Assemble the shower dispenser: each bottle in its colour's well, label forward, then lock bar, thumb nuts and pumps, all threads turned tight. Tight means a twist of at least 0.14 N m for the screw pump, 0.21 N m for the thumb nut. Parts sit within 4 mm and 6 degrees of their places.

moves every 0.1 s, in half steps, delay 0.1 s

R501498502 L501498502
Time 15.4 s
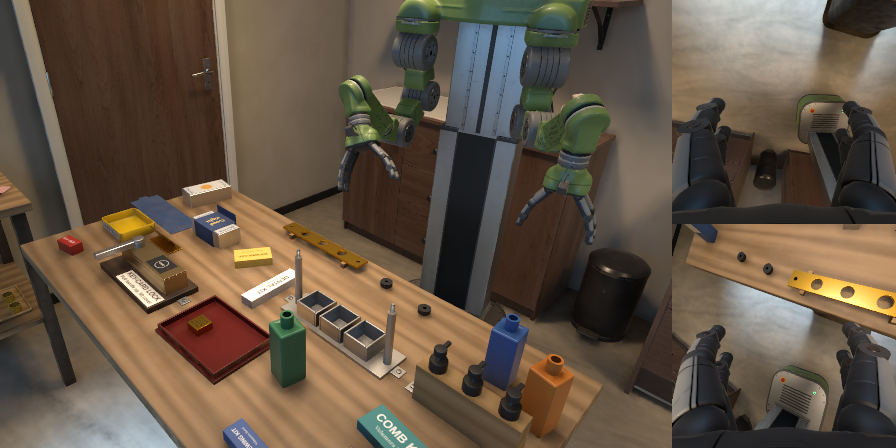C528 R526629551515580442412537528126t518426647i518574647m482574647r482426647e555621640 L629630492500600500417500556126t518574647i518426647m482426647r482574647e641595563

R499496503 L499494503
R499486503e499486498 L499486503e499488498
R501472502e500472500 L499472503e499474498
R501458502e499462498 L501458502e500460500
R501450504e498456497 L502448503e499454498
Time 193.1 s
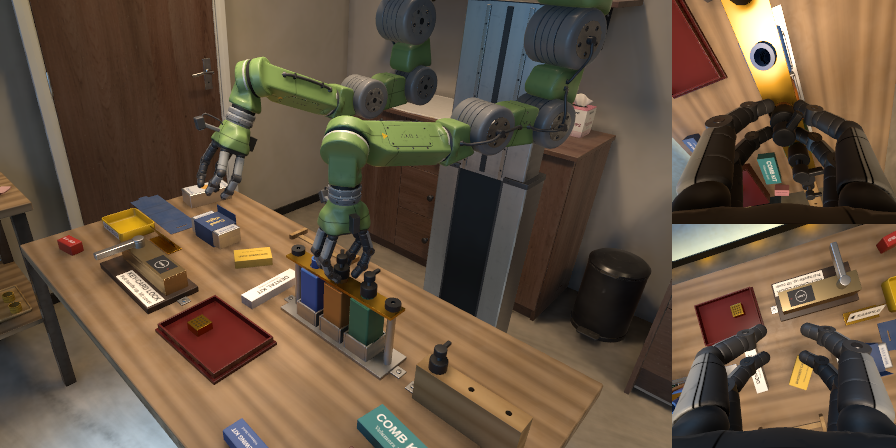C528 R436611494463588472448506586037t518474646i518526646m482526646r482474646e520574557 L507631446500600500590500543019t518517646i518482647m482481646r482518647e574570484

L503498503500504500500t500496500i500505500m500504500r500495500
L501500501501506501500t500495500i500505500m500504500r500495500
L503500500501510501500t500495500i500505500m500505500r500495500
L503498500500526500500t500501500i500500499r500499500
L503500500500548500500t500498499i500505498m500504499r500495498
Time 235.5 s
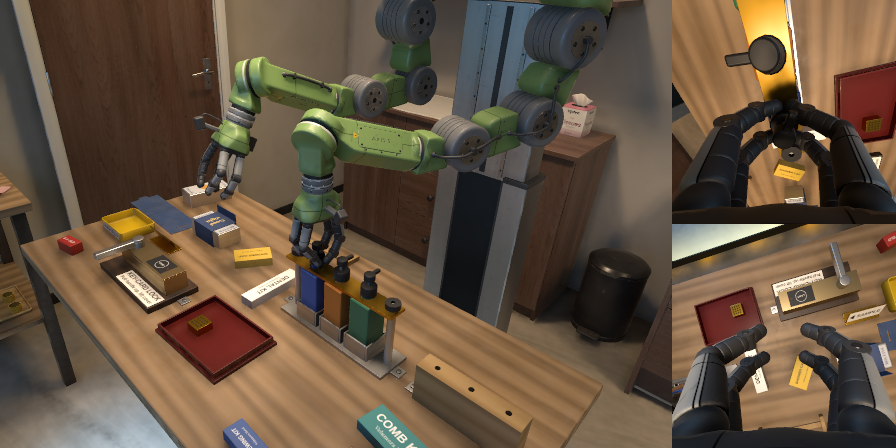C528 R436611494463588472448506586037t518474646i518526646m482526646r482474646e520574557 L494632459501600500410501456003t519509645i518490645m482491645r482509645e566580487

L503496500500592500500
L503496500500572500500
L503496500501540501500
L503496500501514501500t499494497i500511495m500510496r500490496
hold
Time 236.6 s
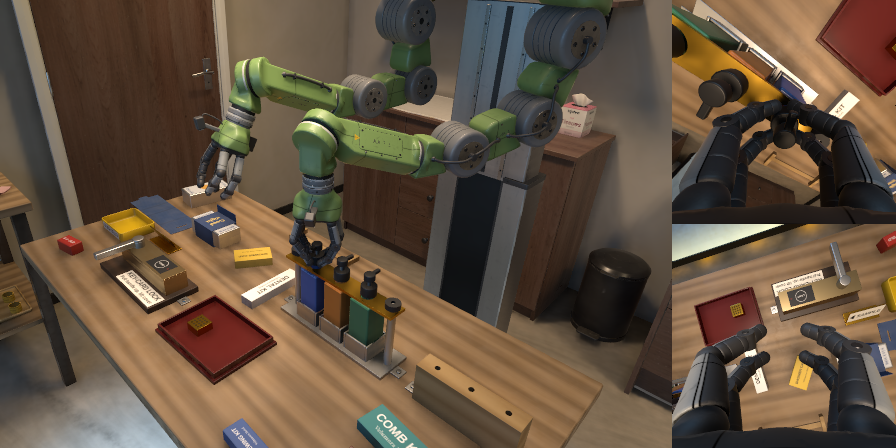C528 R436611494463588472448506586037t518474646i518526646m482526646r482474646e520574557 L494632459500600500401500516009t519513645i518488645m482489645r482512645e566582487

L504498501500474500500t500508501i500490501m500489501r500510501
L504500501500452500500t500503500i500496500m500496500r500504500
L501500501500430500500m500499500
L501500501500408500500i500501500m500501500r500499500
L503498500500392500500
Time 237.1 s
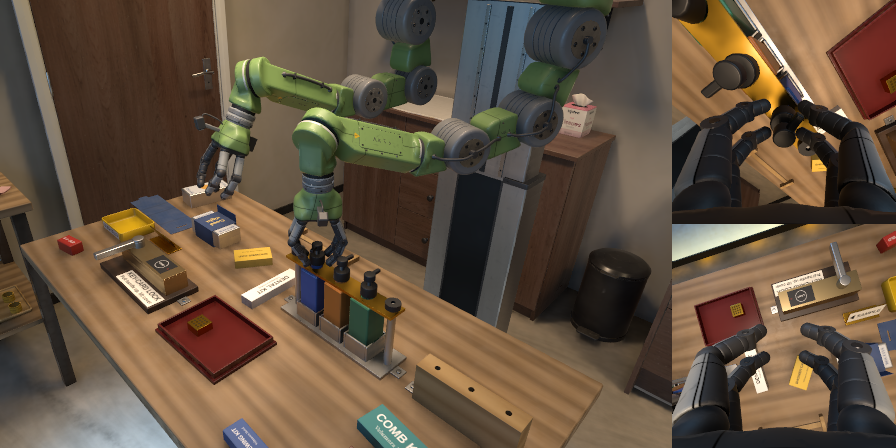C528 R436611494463588472448506586037t518474646i518526646m482526646r482474646e520574557 L494632459500600500402500481029t518523646i518477646m482477646r482523646e566581487

L504498501500384500500
L504498501500382500500
L503500500500384500500
L503498500500382500500
L503498500500382500500
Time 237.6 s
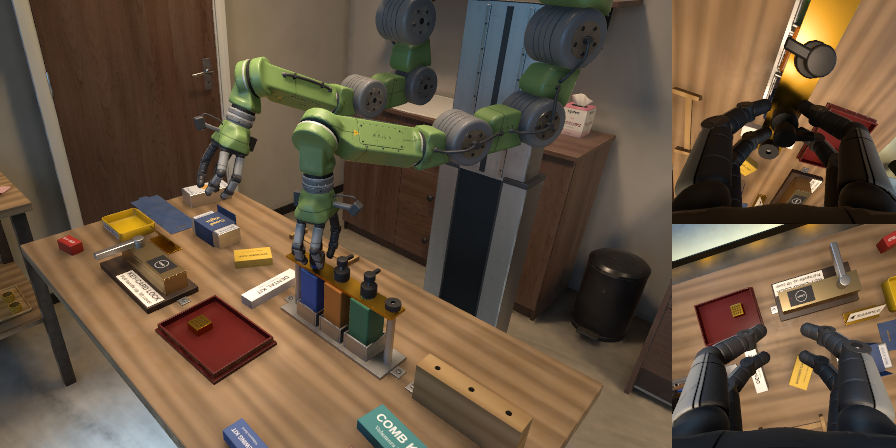C528 R436611494463588472448506586037t518474646i518526646m482526646r482474646e520574557 L494632459500600500468500405028t518522646i518478646m482478646r482522646e566576487

L503498500500384500500
L503498500500384500500
L503498500501382501500
L504500501500384500500
L504500501500384500500
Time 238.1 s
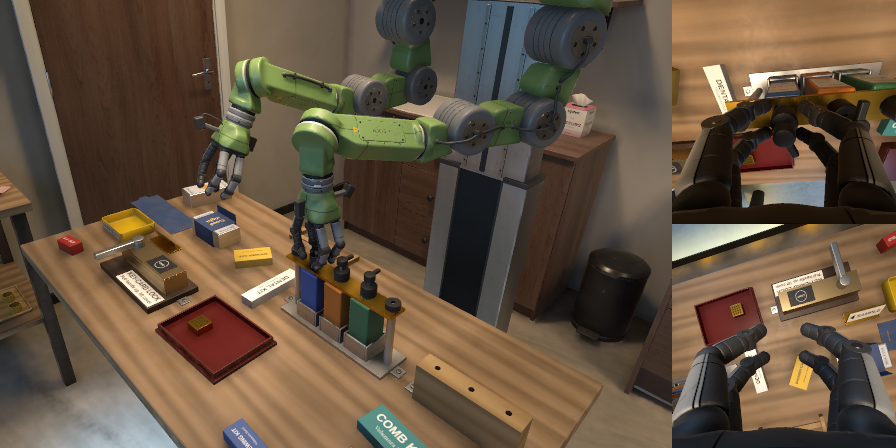C528 R436611494463588472448506586037t518474646i518526646m482526646r482474646e520574557 L494631459500600500570500429028t518522646i518478646m482478646r482522646e566571487

L501498501500384500500
L503498500500382500500
L503498500500384500500
L503498500500384500500
L503498500499382501500
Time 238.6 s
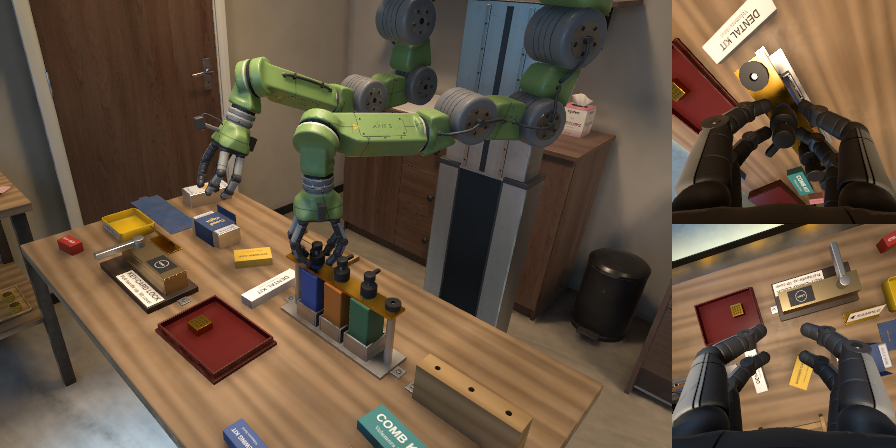C528 R436611494463588472448506586037t518474646i518526646m482526646r482474646e520574557 L494632459500600501595500530028t518522646i518478646m482478646r482522646e566565487

L501498501499382501500
L503498503500384500500
L503496500500384500500
L503498500500384500500
L503500500500382500500
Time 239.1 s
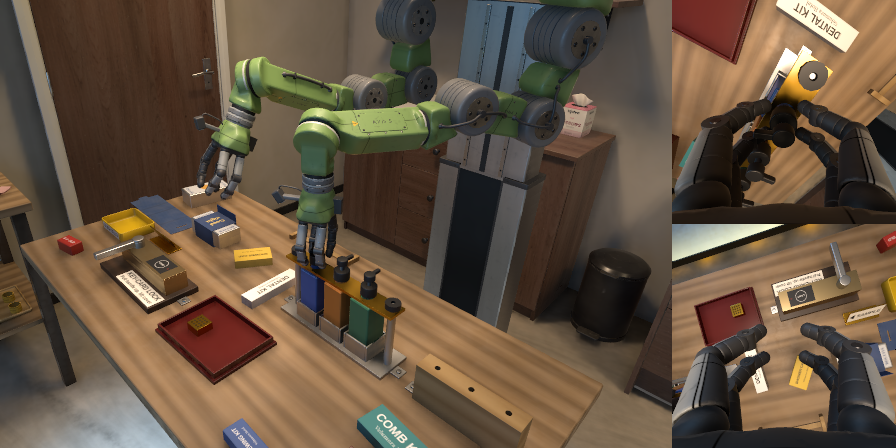C528 R436611494463588472448506586037t518474646i518526646m482526646r482474646e520574557 L494631459500600500506500600028t518522646i518478646m482478646r482522646e566561487

L504500501500382500500
L504498501499386501500
L501498501499404501500
L501498501500428500500
L503498500500460500500
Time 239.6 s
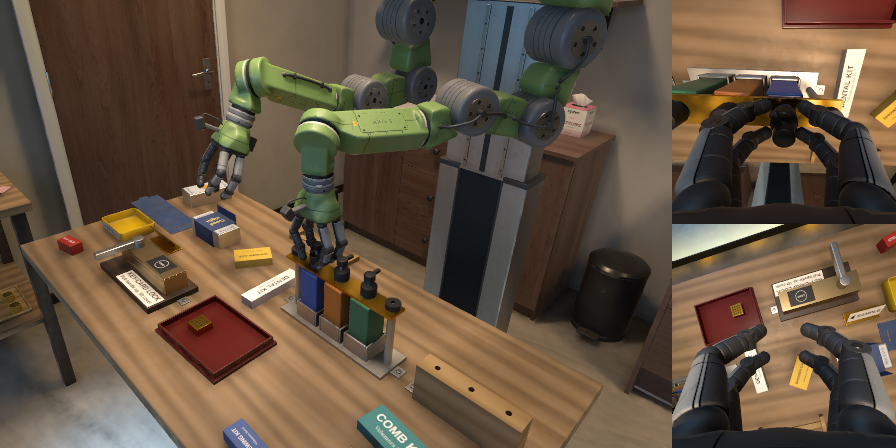C528 R436611494463588472448506586037t518474646i518526646m482526646r482474646e520574557 L494632459500600499424500565028t518522646i518478646m482478646r482522646e566561487

hold
L503498500500498500500
hold
hold
L504500501500502500500t500498500i500502500m500502500r500498500
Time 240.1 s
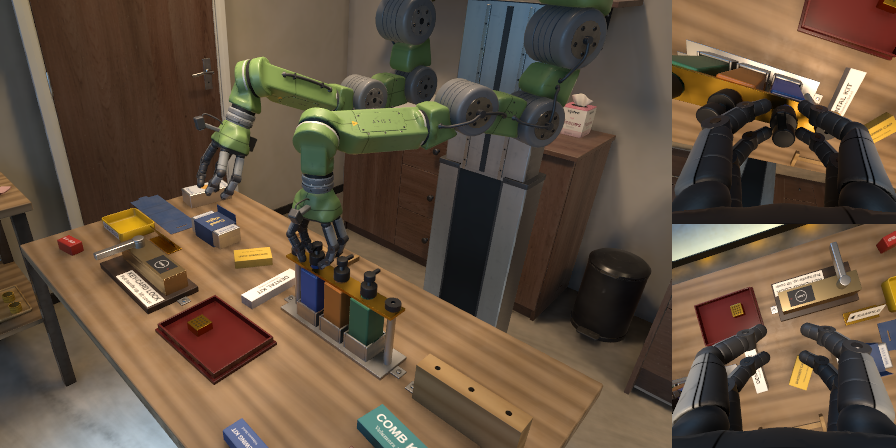C528 R436611494463588472448506586037t518474646i518526646m482526646r482474646e520574557 L494631459500600500413500550028t518522646i518478646m482478646r482522646e566561487

Lt500496500i500505500m500504500r500495500
Lm500504500
L503498500500502500500t500496500i500505500m500504500r500495500
Lt500496500i500505500m500504500r500495500
L503500500500502500500t500496500i500505500m500504500r500495500
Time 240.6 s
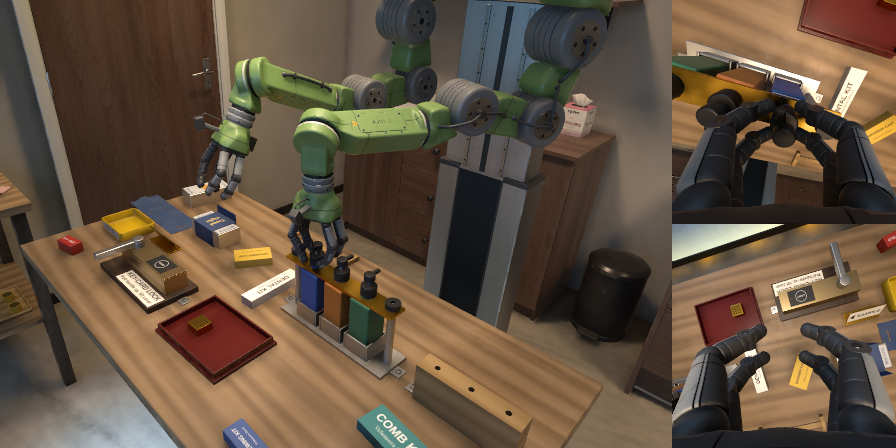C528 R436611494463588472448506586037t518474646i518526646m482526646r482474646e520574557 L494632459500600500414501551019t518518646i518483646m482482646r482517646e566561487

L501500501500506500500t500496500i500505500m500504500r500495500
L501498501500510500500t500496500i500505500m500504500r500498500
L504498501500526500500t500496501i500500499m500504501r500501500
L504500501500548500500t500498500i500500499m500502500
L503500500501576501500t500496498i500509496m500506497r500490496
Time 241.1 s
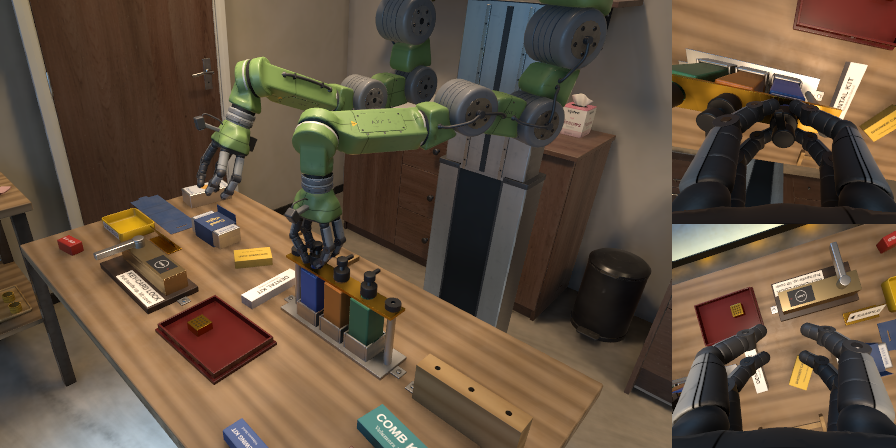C528 R436611494463588472448506586037t518474646i518526646m482526646r482474646e520574557 L494632459501600500420501560010t518513647i518487647m482487647r482514647e566562487

L503500500501600501500t500492496i500516494m500513494r500483494
L503498500499610501500t500489494i500521491m500518491r500479491
L503498500499612501500
L503498500500614500500
L503498500500614500500m500515493
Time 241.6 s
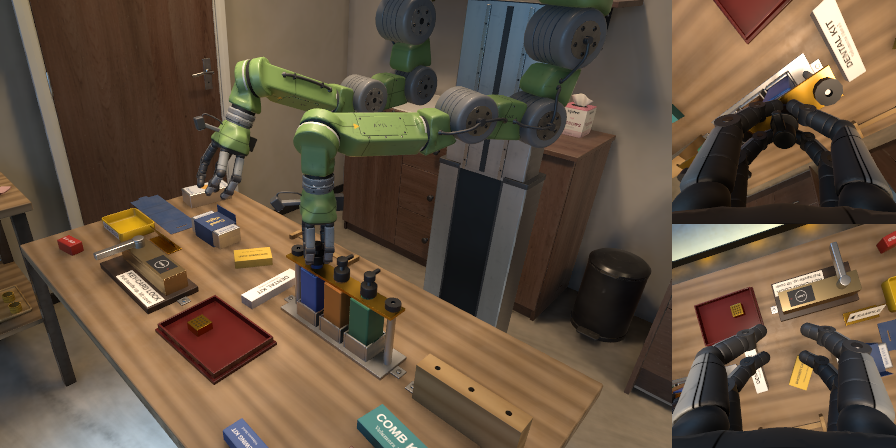C528 R436611494463588472448506586037t518474646i518526646m482526646r482474646e520574557 L494632459500600499496501600002t519510645i518491645m482491645r482510646e567566487

L503498500500612500500
L503498500500612500500
L503498500500612500500
L503498500500614500500
L503498500500612500500
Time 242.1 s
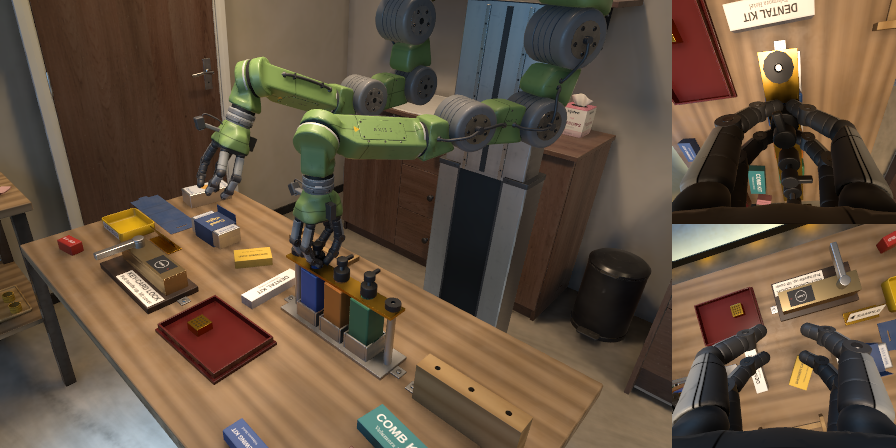C528 R436611494463588472448506586037t518474646i518526646m482526646r482474646e520574557 L494632459500600500585500552002t519509645i518491645m482491645r482510646e567570487

L503498500500612500500
L503498500500614500500
L503496500500612500500
L503496500500612500500
L503498500500612500500
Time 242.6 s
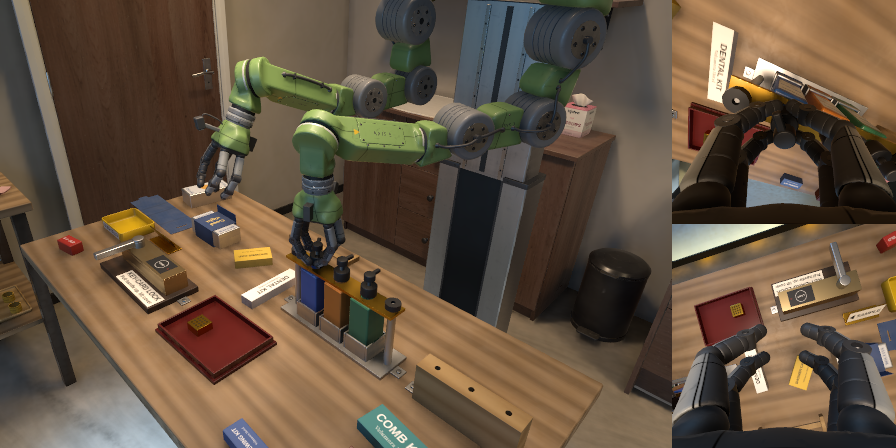C528 R436611494463588472448506586037t518474646i518526646m482526646r482474646e520574557 L494632459500600500587500451002t519509645i518491645m482491645r482510646e566574487

L503496500500614500500
L503496500500614500500
L503496500500612500500
L503496500500612500500
L503496500500612500500
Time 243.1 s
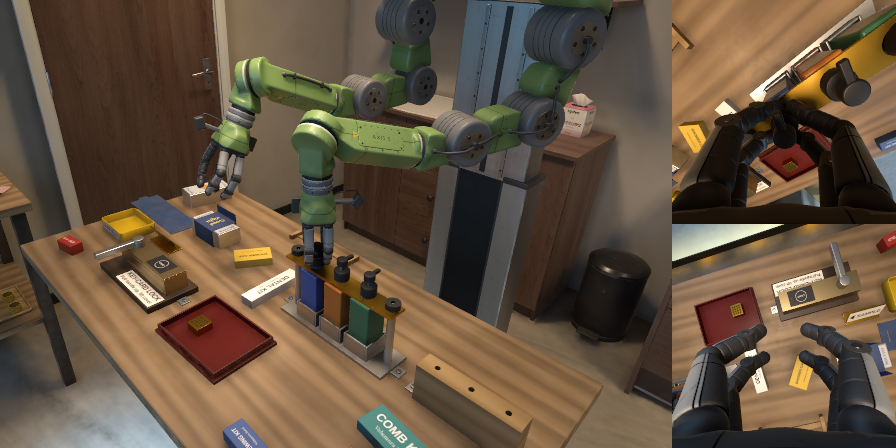C528 R436611494463588472448506586037t518474646i518526646m482526646r482474646e520574557 L494632459501600500501500400002t519509645i518491645m482491645r482510646e566577487

L503496500500612500500
L503496500500612500500
L503496500500614500500
L503496500501614501500
L504496501501610501500
